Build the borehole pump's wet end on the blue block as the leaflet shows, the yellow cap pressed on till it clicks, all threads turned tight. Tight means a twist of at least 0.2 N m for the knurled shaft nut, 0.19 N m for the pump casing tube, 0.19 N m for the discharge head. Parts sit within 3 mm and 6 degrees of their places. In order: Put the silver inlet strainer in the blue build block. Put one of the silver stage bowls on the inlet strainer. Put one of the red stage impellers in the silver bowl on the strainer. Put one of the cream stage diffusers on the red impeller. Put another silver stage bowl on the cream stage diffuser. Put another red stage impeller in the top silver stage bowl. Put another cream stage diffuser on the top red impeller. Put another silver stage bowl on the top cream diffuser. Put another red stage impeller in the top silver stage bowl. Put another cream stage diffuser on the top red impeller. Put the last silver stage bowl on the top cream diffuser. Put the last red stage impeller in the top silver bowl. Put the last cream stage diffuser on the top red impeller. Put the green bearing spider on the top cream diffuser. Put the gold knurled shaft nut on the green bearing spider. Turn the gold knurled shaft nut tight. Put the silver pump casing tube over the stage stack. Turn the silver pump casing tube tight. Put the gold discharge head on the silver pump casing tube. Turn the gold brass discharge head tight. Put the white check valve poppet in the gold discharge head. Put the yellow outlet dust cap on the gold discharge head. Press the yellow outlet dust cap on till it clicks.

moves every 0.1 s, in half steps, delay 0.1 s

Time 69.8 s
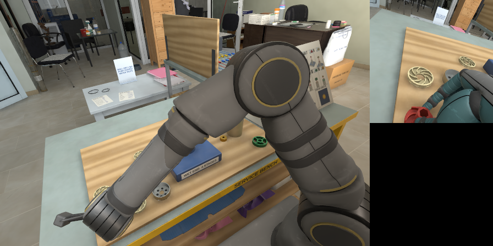C533 R441617321458591500500500600004t513526604i514549606m506537557e524528311

R502476502i501489496m500500498
R504452506
R515418517500502500500
R529396531m500500498
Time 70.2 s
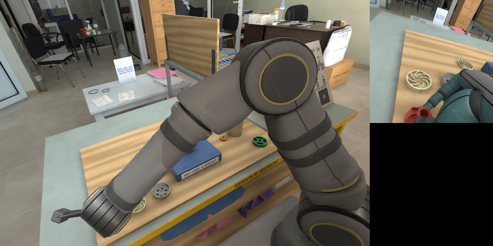C533 R441614322458591500500500600004t513526604i514549606m506537555e526527311

R546384546
R556384558500502500500
R563386566500504500500
R565388567
